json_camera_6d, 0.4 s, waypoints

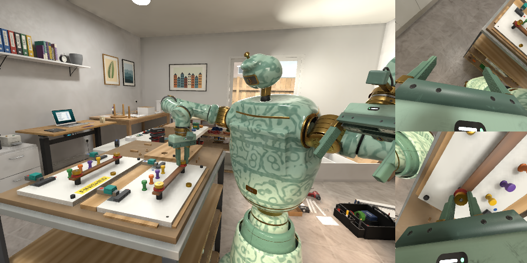R -65 130 828, -2 98 20, -80 10 -59, 28. L 286 57 369, -59 81 2, -23 -19 96, 110. Base. Camera 376, 2 -98 -20
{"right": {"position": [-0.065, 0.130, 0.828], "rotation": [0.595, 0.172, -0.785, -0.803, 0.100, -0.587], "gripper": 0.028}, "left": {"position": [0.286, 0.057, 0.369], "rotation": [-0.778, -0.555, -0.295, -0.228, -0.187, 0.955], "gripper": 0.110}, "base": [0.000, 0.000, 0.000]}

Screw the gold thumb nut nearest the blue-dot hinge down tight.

{"right": {"position": [-0.063, 0.130, 0.828], "rotation": [-0.283, 0.184, -0.941, -0.959, -0.076, 0.273], "gripper": 0.000}, "left": {"position": [0.286, 0.057, 0.369], "rotation": [-0.778, -0.555, -0.295, -0.228, -0.188, 0.955], "gripper": 0.110}, "base": [0.000, 0.000, 0.000]}
